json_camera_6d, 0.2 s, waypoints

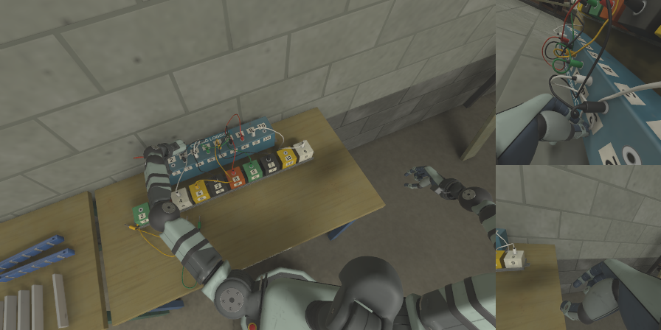R 546 50 890, -50 25 83, 28 -86 43, 16, tips 12 19 104, 13 59 105, 5 36 62, -8 34 56. L -303 -59 1166, -18 15 97, -77 59 -23, 0, tips 10 -36 105, 14 -42 105, 5 -38 53, -8 -36 47. Base. Camera 1915, -6 -46 -89
{"right": {"position": [0.546, 0.050, 0.890], "rotation": [-0.819, -0.451, -0.355, 0.284, -0.856, 0.432], "gripper": 0.016, "thumb": [0.012, 0.019, 0.104], "index": [0.013, 0.059, 0.105], "middle": [0.005, 0.036, 0.062], "ring": [-0.008, 0.034, 0.056]}, "left": {"position": [-0.303, -0.059, 1.166], "rotation": [0.609, 0.793, -0.009, -0.772, 0.590, -0.235], "gripper": 0.000, "thumb": [0.010, -0.036, 0.105], "index": [0.014, -0.042, 0.105], "middle": [0.005, -0.038, 0.053], "ring": [-0.008, -0.036, 0.047]}, "base": [0.000, 0.000, 0.000]}

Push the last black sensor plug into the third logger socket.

{"right": {"position": [0.546, 0.049, 0.890], "rotation": [-0.819, -0.451, -0.355, 0.284, -0.856, 0.432], "gripper": 0.016, "thumb": [0.012, 0.019, 0.104], "index": [0.013, 0.059, 0.105], "middle": [0.005, 0.036, 0.062], "ring": [-0.008, 0.034, 0.056]}, "left": {"position": [-0.300, -0.060, 1.168], "rotation": [0.608, 0.794, -0.011, -0.773, 0.589, -0.234], "gripper": 0.000, "thumb": [0.014, -0.048, 0.101], "index": [0.016, -0.031, 0.101], "middle": [0.005, -0.038, 0.055], "ring": [-0.008, -0.035, 0.049]}, "base": [0.000, 0.000, -0.001]}
